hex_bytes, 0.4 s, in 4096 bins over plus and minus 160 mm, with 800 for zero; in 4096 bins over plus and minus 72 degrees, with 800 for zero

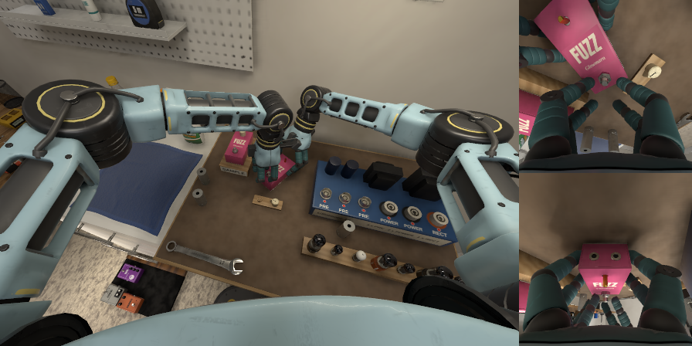R 81 518 387, -33 89 -32, 70 0 -71, 54, tips 19 -36 131, 19 35 131, -19 35 131, -19 -36 131. L 10 485 330, -8 100 -2, 22 0 -98, 28, tips 19 22 132, 19 -22 131, -19 -19 131, -19 19 131. Base. Camera 549, 0 83 56, 100 0 0

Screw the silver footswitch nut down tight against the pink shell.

7FC8037FF800800800A6E8008008008008008008008008008008008008007FB7C0800800800C8180080080080080D7FC800800800800800800800800800
